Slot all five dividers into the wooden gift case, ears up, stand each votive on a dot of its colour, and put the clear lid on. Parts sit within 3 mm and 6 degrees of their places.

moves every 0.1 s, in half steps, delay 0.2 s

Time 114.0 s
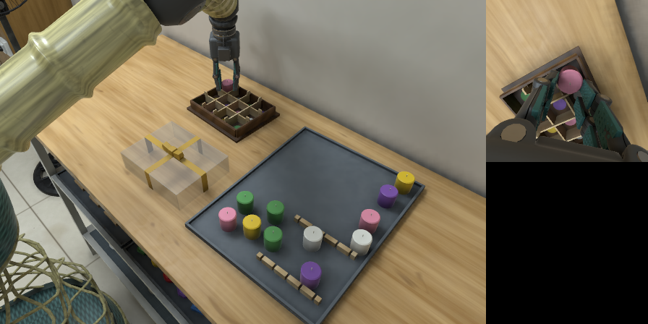C544 R485652496500600501600500498036e474545386

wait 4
R497498500500500500511
hold
R500500500
hold
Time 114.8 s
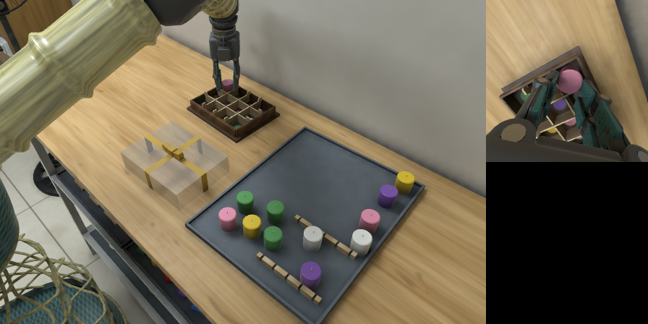C544 R484652496500600501600500498038e474545386

R500488500
R500464497
R504450482500500500507
R514450458e509470451
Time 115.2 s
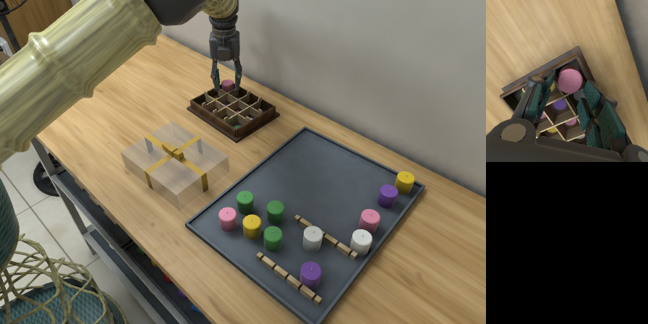C544 R485651496500600501600500498047e474544386

R523458433e518472430
R531470413e520472416
R532482402e520474411
R533490399e518478410
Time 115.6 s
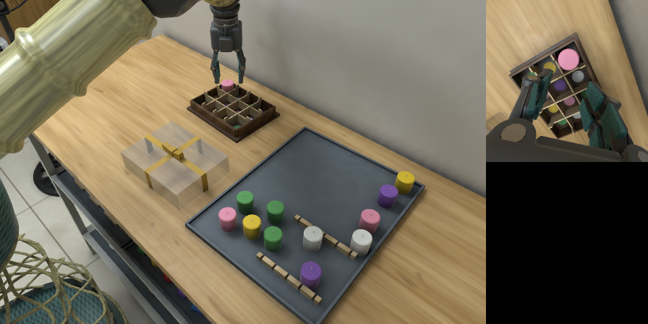C544 R487641487500600502600500498054e475538376

R534496401e517486411
R534498401e516490409
R533498399497502500500e514492411
R534498398e511494410
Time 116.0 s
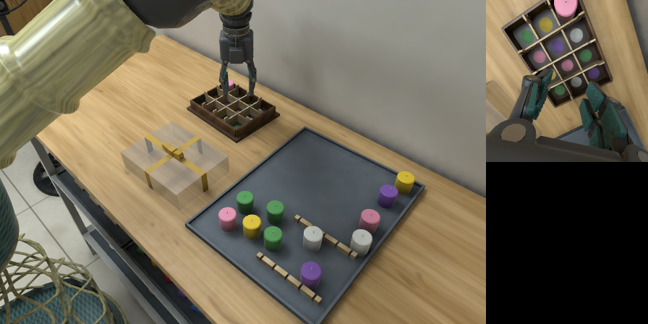C544 R495638465500600502600500498054e479533355

R534500401e508498410
R534500401e506500409
R533500399e503502409
R533500399e500506408
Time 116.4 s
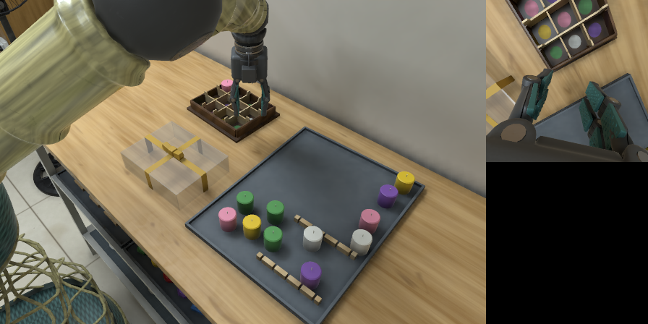C544 R503638443500600501600500497054e482532335

R532500402e497508411
R534498401e494510410
R534498401e493514409
R534498401e491518410
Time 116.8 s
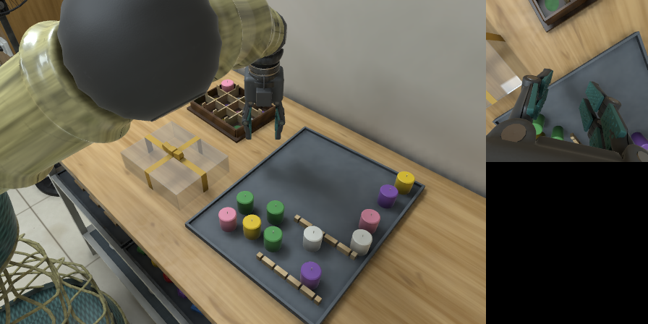C544 R510639421500600501600500497054e482533314

R534500401497502500500e488520412
R534500401e483522413
R534500401e482526414
R534500401e480528415
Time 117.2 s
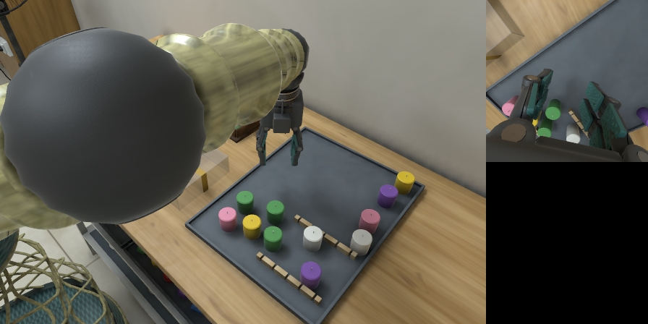C544 R518638399500600501600500497054e480537293

R534504401e480530418
R532508402e479536421
R530514409e481538430
R527520421e484536445
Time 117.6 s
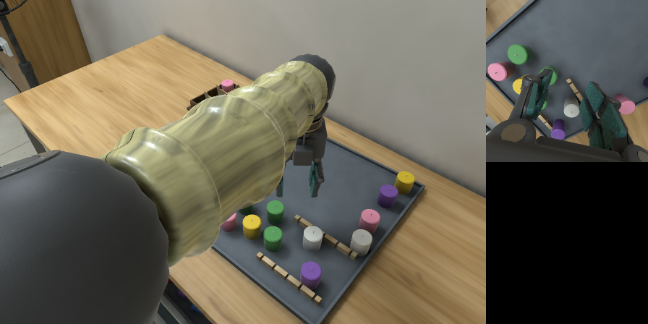C544 R525639377500600501600500496054e476544274

R522526442e490530463
R514532465e497522480
R507526482
R502512493
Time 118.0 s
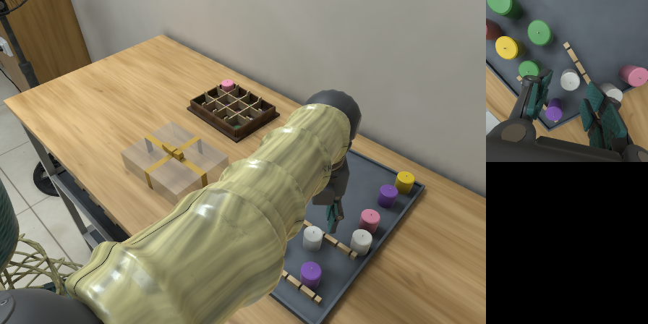C544 R531644360500600501600500496054e472552260

hold
hold
hold
hold
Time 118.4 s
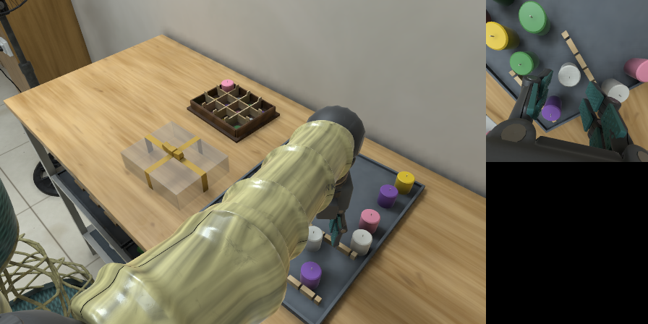C544 R532647357500600500600500496054e473554259

R498512501
R498526501
R498528501
R498520501
hold
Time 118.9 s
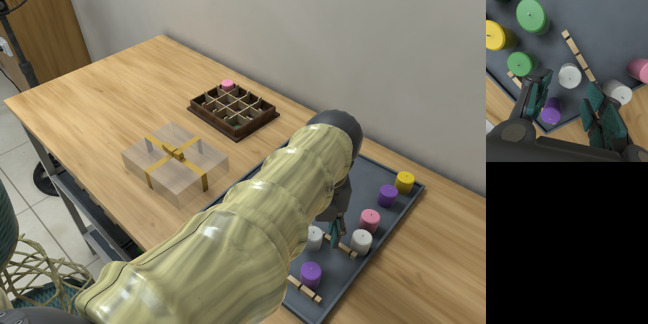C544 R532650357501600500600499496054e473554260

R498502501
R498500501500502500460
R498500501500502500460
R498498501500500500460
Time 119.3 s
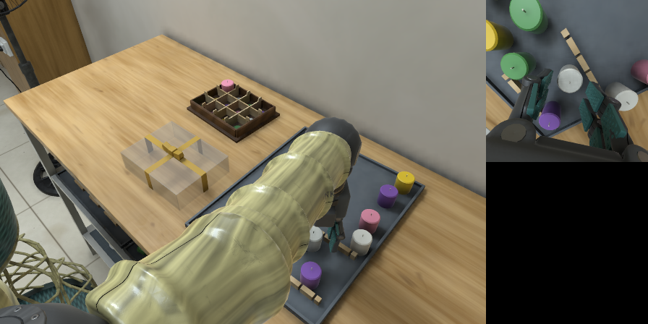C544 R532653357501600500600499496054e474555260

R498498501500500500463
R500498500500500500500
hold
hold
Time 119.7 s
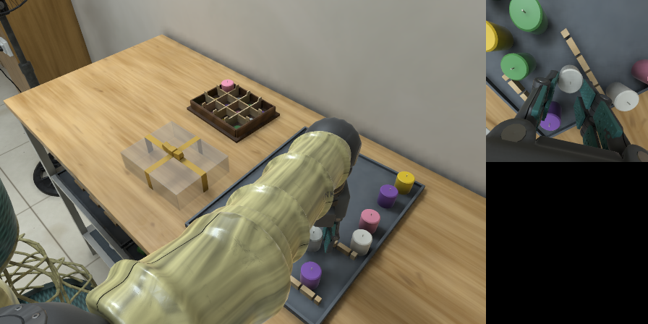C544 R532653357500600500600500496036e474555260

hold
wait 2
R498476501e495500494
R498448504e490490493
R495424511e488478497
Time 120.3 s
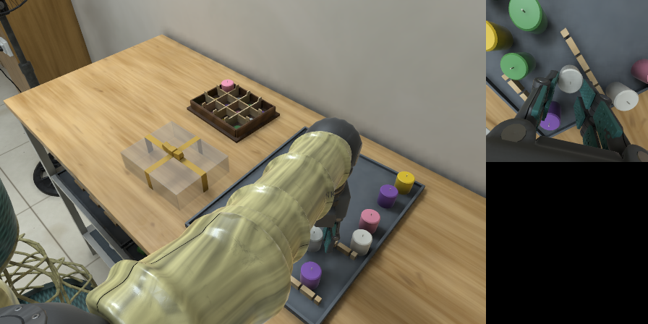C544 R532653357500600500600500496036e474555260

R492410523e489466508
R486416545e496456528
R480430567e504450549
R475448588e511448566
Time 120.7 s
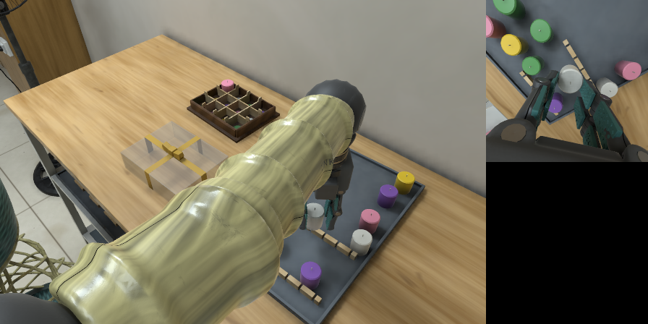C544 R531636361501600500600499496036e471550260

R469466597e515452575
R469482600e518460579
R468492602503498500500
R469496604
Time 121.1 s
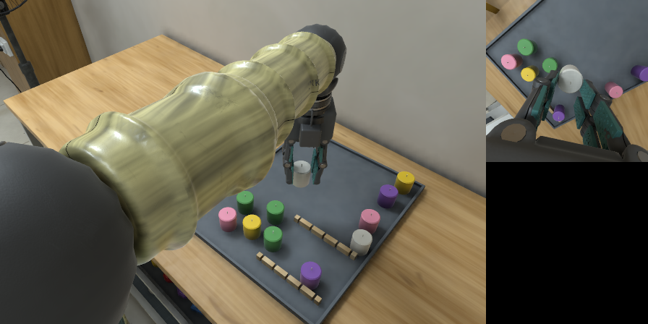C544 R525626380500600499600500496036e473539273

R469498604e517474587
R468500602e517482587
R470500601e512484588
R470500601e509484590
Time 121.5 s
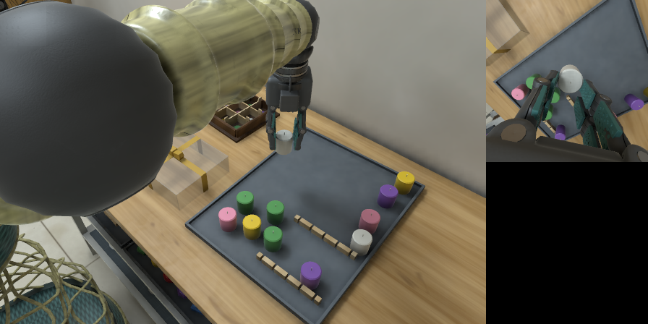C544 R518625402500600500600500496036e477532293

R470500601e508488589
R468500602e506490590
R469500604503498500500e503492592
R469500604e500496592
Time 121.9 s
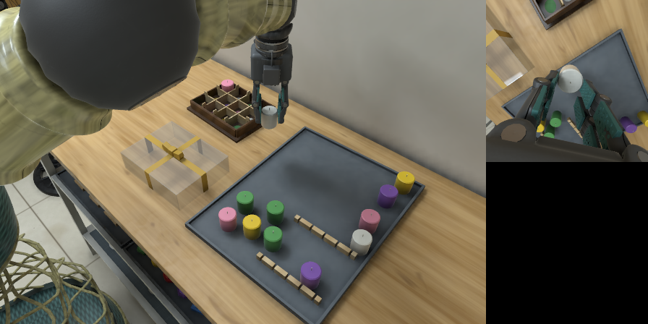C544 R512625425500600500600500497036e479528313

R470500601e497500591
R470500601e494502591
R470500601502500499500e493506592
R470502601e490508591
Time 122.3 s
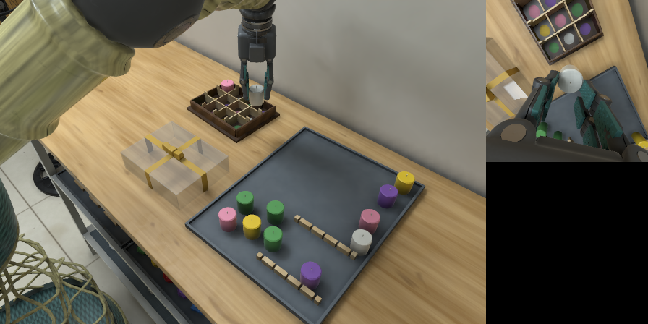C544 R505625447499600500600501497036e479527335

R470506601e490512591
R472514600e487518591
R472524594e488524588
R476536579e491528576
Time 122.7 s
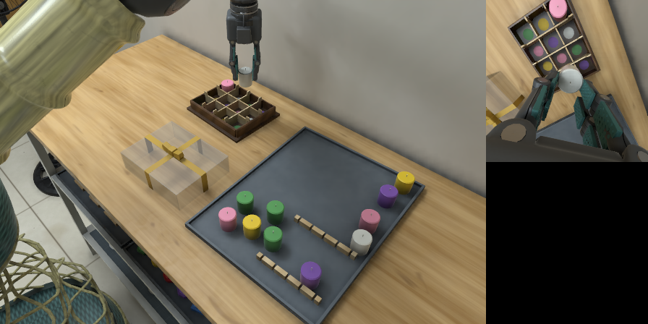C544 R498626470500600500600500498036e477529356

R483544562
R490546537
R496540515
R500524503
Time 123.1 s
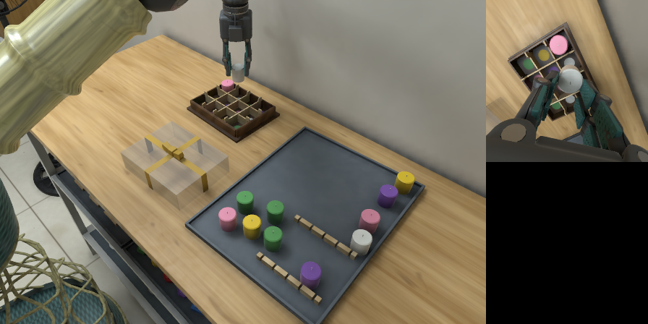C544 R493634486500600500600500498036e474535373

hold
hold
hold
R500512500500498500500
R500526500
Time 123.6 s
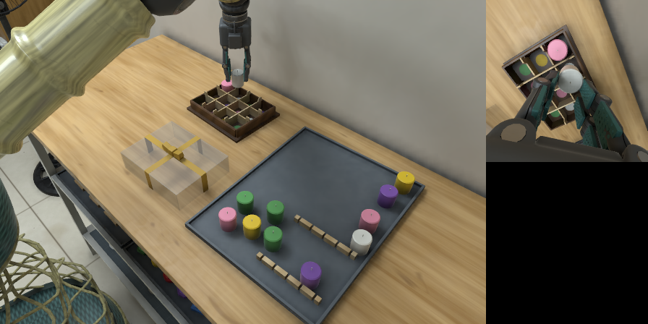C544 R493639487500600501600500498036e474537376

R500536500
R500540500499500498500e509520509
R500538500
R500534500
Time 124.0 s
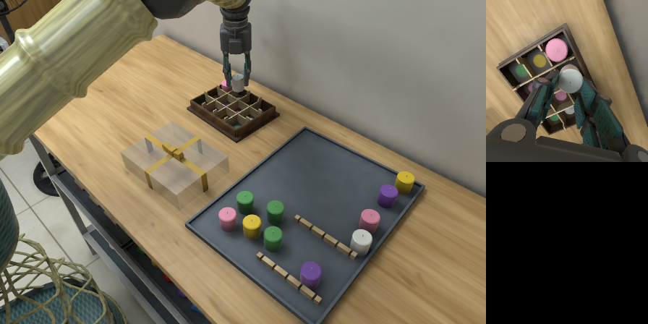C544 R493644487500600501600500498036e475539377

R497526500
R497518500
R500508500
hold
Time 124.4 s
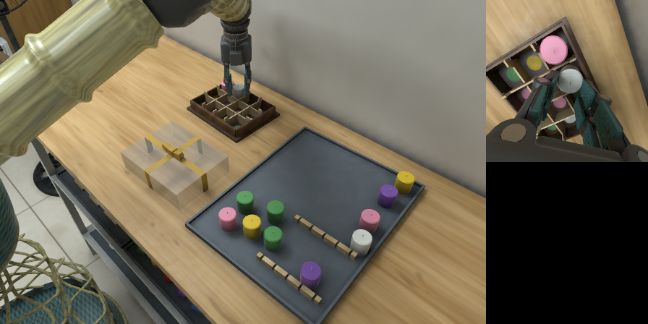C544 R493651487500600500600500498036e476543379

hold
R500500500500500500511
hold
hold
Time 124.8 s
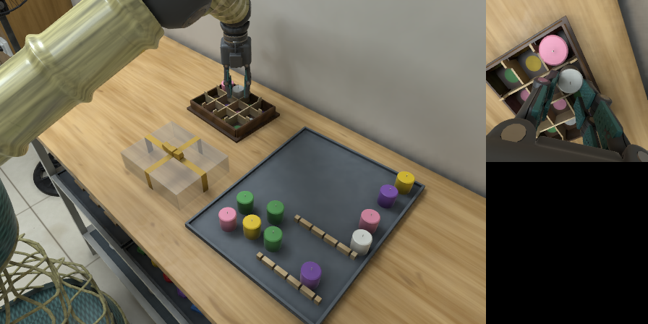C544 R493652487501600501600499499036e476543379

hold
R500486500
R500464500
R501444487500500500507
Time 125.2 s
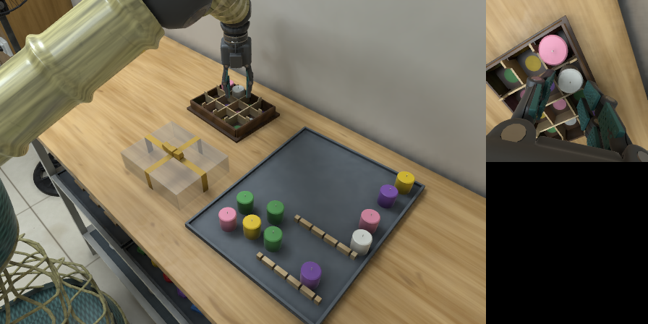C544 R493652487500600501600500499047e476543379

R504434465e500466453
R510436439500498500500e508464430
R513452416498496501500
R514468401498496501500
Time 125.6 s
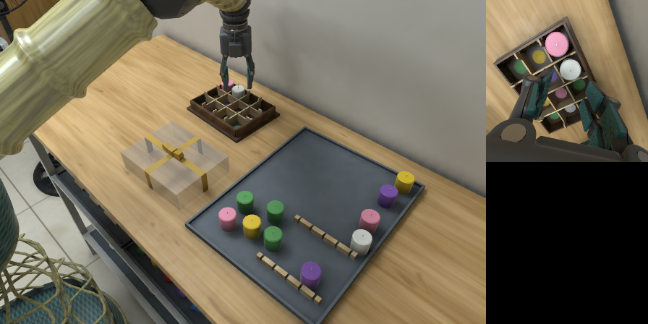C544 R493642483501600501600499498054e476537374

R514480398498496501500e511476400
R517490394498496501500e514486398
R517498394498496501500e511490400
R515500395498494501500e507492401
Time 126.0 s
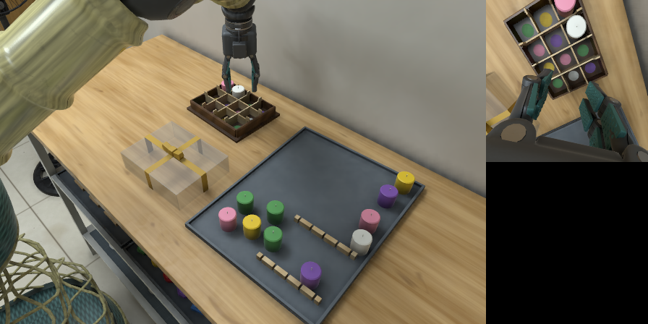C544 R496634463501600501600499501054e478530353

R515500392498494501500e504496400
R515500392498496501500e501498400
R517500394498496501500e500502398
R515500395498496501500e497508398
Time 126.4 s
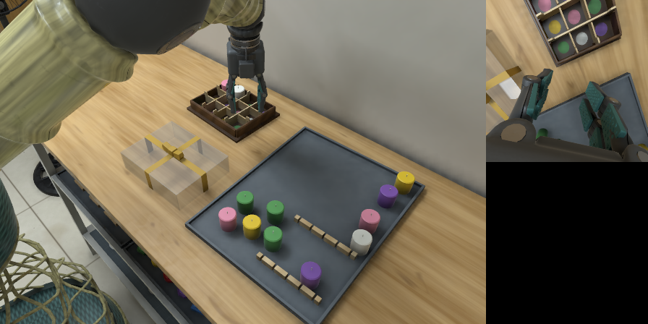C544 R500633440500600501600500505054e480528331

R515500392497496500500e492510397
R517500394497496500500e489514397
R515500395498496501500e487518398
R515502392498494501500e483522396
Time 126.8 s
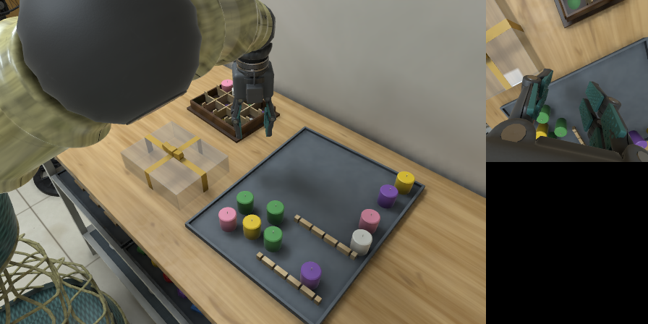C544 R504633416500600501600500508054e479529308

R515500392e481528395
R517502394497496500500e477534398
R515504395497496500500e476540399
R516510397497496500500
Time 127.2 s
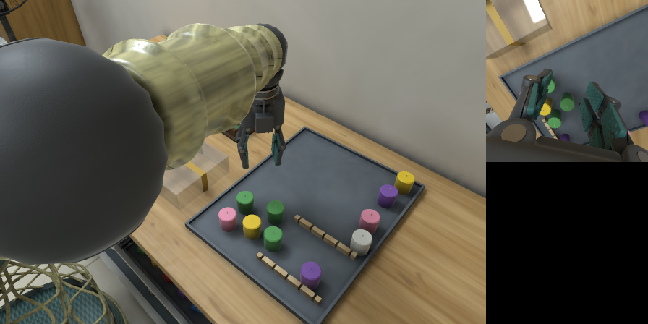C544 R507633393500600501599500512054e475535284

R516518397498496501500
R514530408498496501500e477560415
R512542425
R508546447
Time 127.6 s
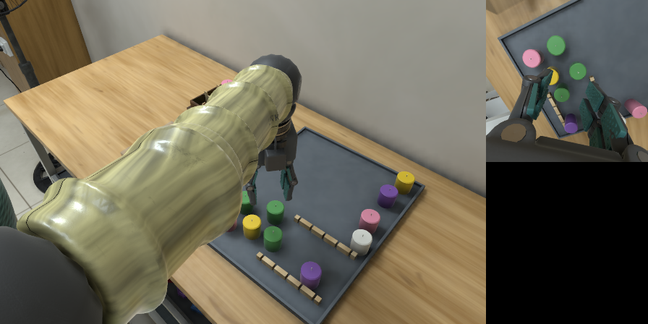C544 R511636370500600501599500515054e470545262

R503544470
R502532489
R500516497
hold
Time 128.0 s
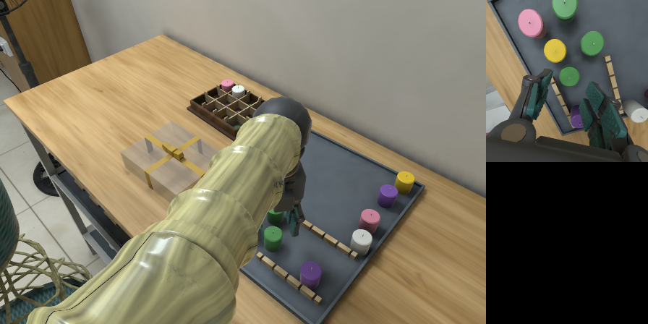C544 R513645358500600501599500516054e467555251

hold
R500512500
R500526500e507510502
R500528500e507514500
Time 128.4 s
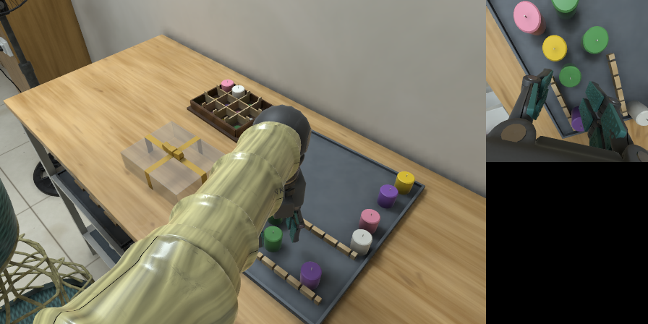C544 R513647358500600500599500516054e468555252

R500522500
R500510500
hold
hold
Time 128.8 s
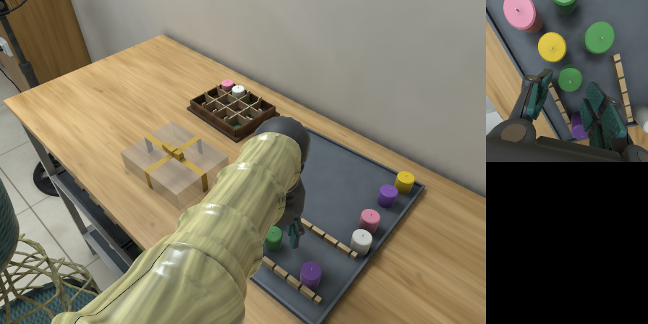C544 R513653357500600500599500516054e469557252

R497500500500500500460
R498500501500500500460
R498498501500500500460
R498498501500500500463
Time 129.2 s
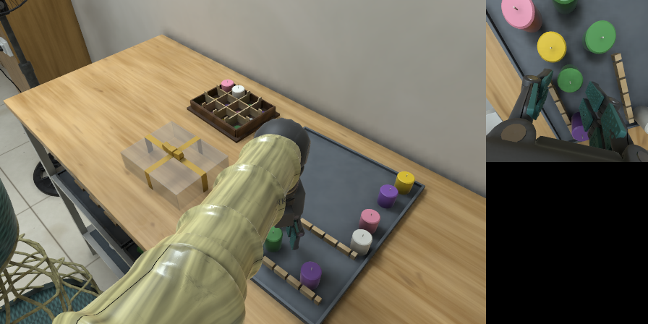C544 R513653357500600500599500516053e469557252

hold
hold
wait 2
R500476500
R501450502
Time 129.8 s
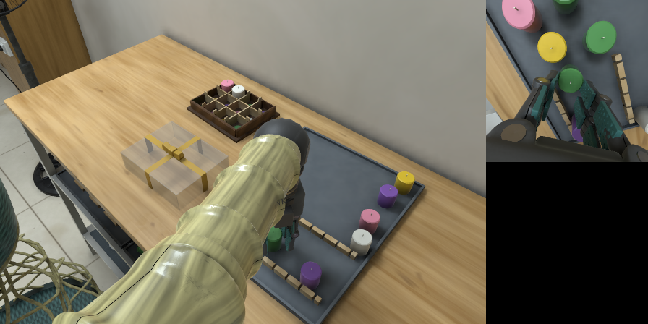C544 R513653357500600500599500516036e469557252

R498424507e486480495
R497412517e488470504
R497416540e497450530
R493428565500502500500e507436557
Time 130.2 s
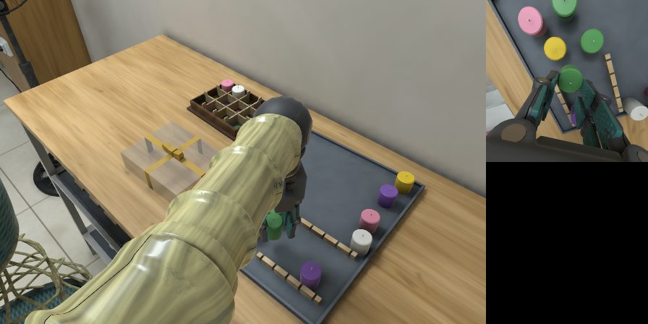C544 R513641358500600501599500516036e467555251

R491448586500504500500e518434579
R490464599500506500500e523438592
R489480604500506500500e525446598
R489490604e525456598
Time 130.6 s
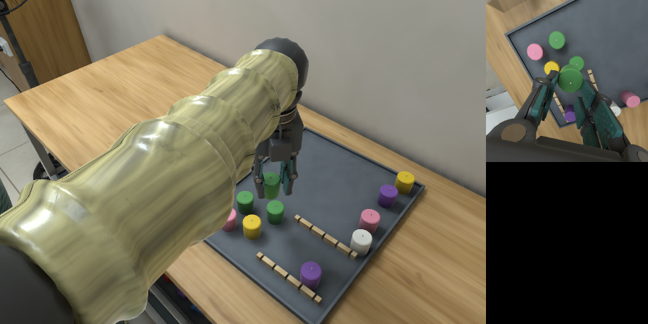C544 R512627373500600500599500514036e468542262

R488496605502504499500e523464599
R489500607502506499500e522470601
R489500607503506500500e520476602
R492500608503504500500e516480600
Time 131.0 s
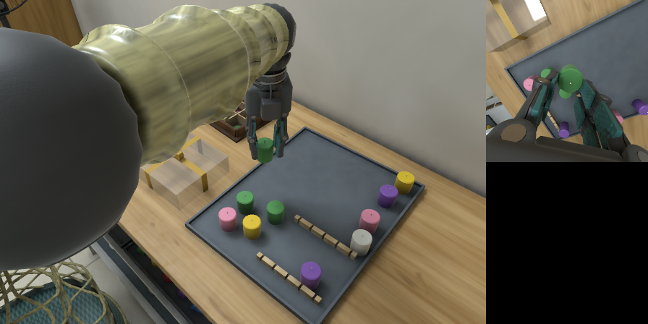C544 R509625396500600499599500510036e473531285

R491500606502504499500e513486599
R491502606502504499500e510490599
R491500606502506499500e508492599
R491500606502506499500e506496600
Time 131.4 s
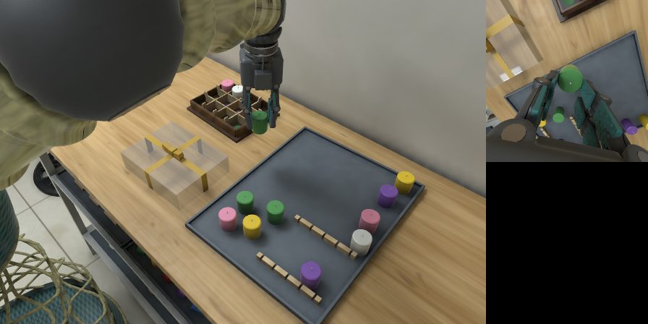C544 R507625420500600499600500507036e477526308

R491500606502504499500e502500598
R489502604502504499500e499506597
R489504604503504500500
R491508606503506500500
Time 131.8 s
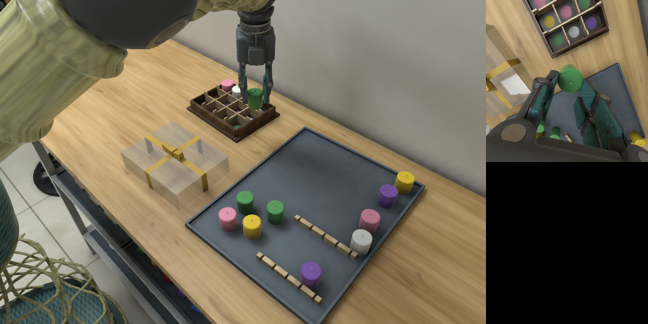C544 R504625443500600499600500503036e478525331

R493516602502506499500
R492526598e497526594
R493536582502502499500e502534578
R498544561e502534560
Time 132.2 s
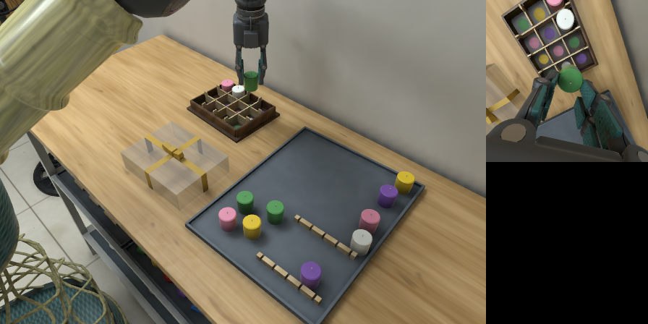C544 R502627466500600500600500500036e476528354

R500546537e504528539
R500540517e505520521
R501524504
hold
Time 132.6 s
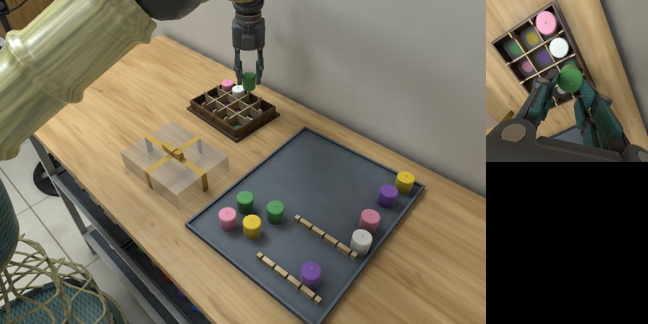C544 R501637478500600500600500499036e477535368

hold
hold
R500512500
R499526498
R499536498
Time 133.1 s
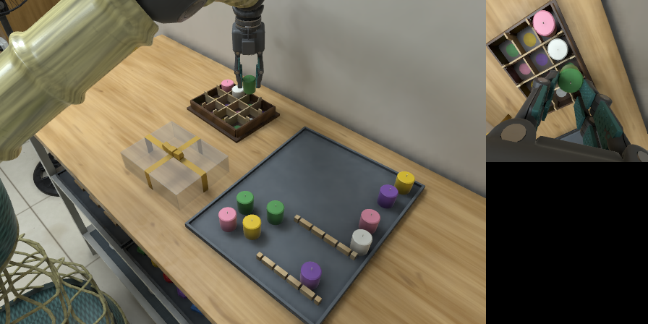C544 R501639478500600500600500499036e477537369

R500538500
R500538500500502497500
R500536500e508518507
R498526501500500500500e508518504
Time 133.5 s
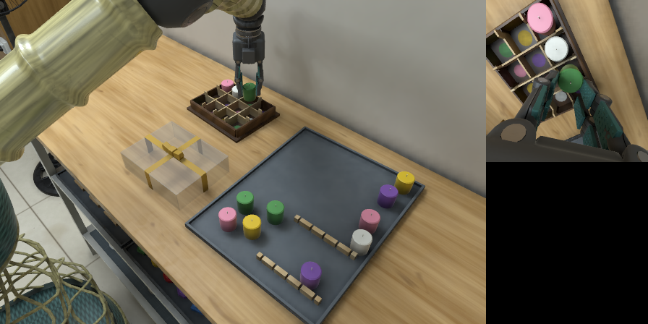C544 R501646478500600500600500499036e478539371

R500518500
hold
hold
hold
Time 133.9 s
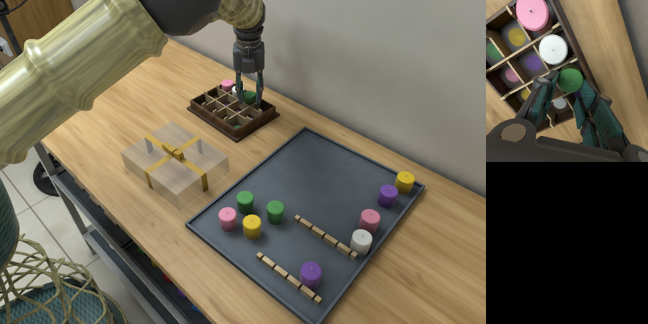C544 R501652478500600500600500498036e479542372

hold
R498500501500500500511
hold
R500500500
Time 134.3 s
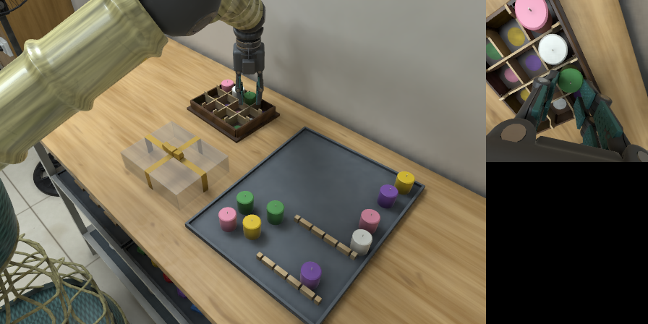C544 R501652478500600500600500498037e479542372

hold
R500488500
R500466497
R509450486500500500507
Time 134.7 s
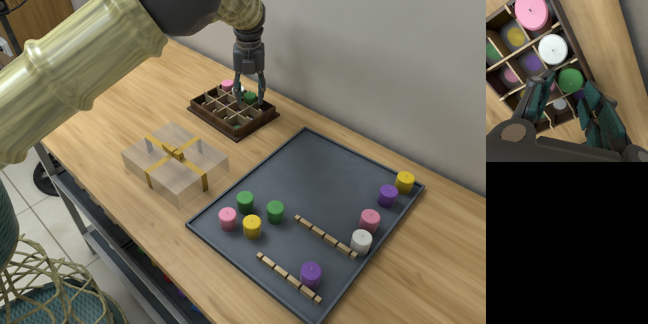C544 R501652478500600500600500498047e479542372

R524448468
R541458448e511484445
R556470432e518492433
R562482422e520498429
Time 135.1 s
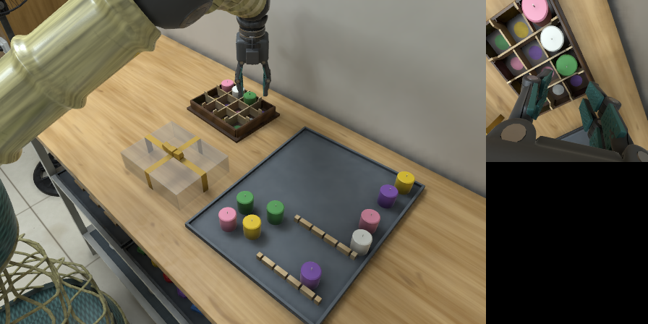C544 R505642473501600501600499498054e478538367

R563490420e518502430
R563494420500502500500e516504431
R564496421e514506435
R565498420e514508438
